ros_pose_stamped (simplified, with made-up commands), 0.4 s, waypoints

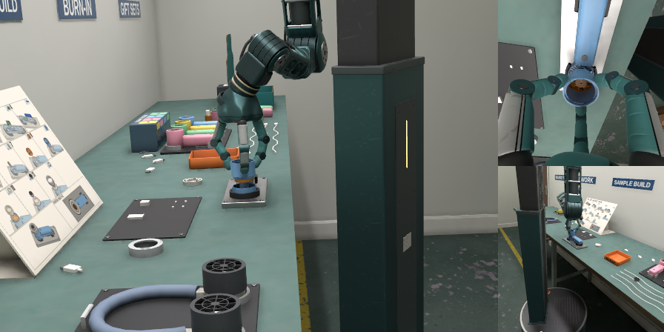R 112 183 79, 0 0 -100, -99 -15 0, 43, tips 0 -30 151, 25 15 151, -26 15 151. Base. Camera -669 1327 379, 54 -81 -21, -84 -55 -5
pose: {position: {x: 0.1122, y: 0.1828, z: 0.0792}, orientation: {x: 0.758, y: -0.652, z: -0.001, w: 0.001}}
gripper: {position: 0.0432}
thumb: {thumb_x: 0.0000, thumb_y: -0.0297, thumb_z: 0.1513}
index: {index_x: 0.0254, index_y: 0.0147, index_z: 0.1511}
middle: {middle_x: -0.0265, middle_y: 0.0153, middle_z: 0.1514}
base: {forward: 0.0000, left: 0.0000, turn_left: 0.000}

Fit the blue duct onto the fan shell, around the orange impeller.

pose: {position: {x: 0.1122, y: 0.1824, z: 0.0635}, orientation: {x: 0.758, y: -0.652, z: -0.001, w: 0.001}}
gripper: {position: 0.0286}
thumb: {thumb_x: 0.0000, thumb_y: 0.0036, thumb_z: 0.1337}
index: {index_x: -0.0129, index_y: -0.0079, index_z: 0.1235}
middle: {middle_x: 0.0145, middle_y: -0.0087, middle_z: 0.1215}
base: {forward: 0.0001, left: 0.0000, turn_left: 0.000}
